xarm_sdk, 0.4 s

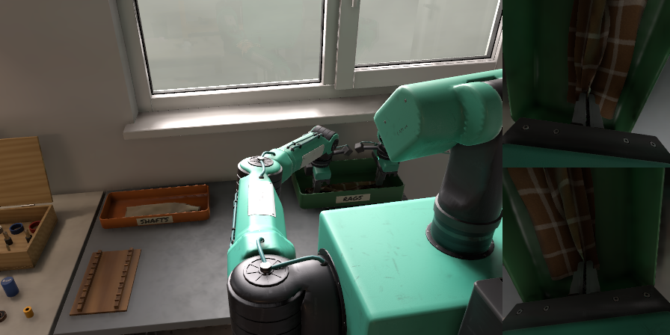R 798 -252 30, 21 1 -98, 98 -4 21, 2. L 793 -33 33, 21 0 -98, -98 4 -21, 3. Base. Camera -316 307 829, 85 -10 -52, -14 -99 -4
right.set_servo_cartesian([798.0, -252.5, 29.8, 167.9, -1.1, 87.7])
right.set_gripper_position(19)
left.set_servo_cartesian([792.8, -32.9, 33.4, -167.9, 0.7, -92.4])
left.set_gripper_position(24)
base.move(0.0, 0.0, 0.0)

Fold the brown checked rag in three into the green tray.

right.set_servo_cartesian([809.1, -252.6, 46.4, 164.6, -1.2, 87.7])
right.set_gripper_position(0)
left.set_servo_cartesian([811.0, -33.1, 50.5, -164.5, 0.9, -92.4])
left.set_gripper_position(41)
base.move(0.0, -0.2, 0.0)
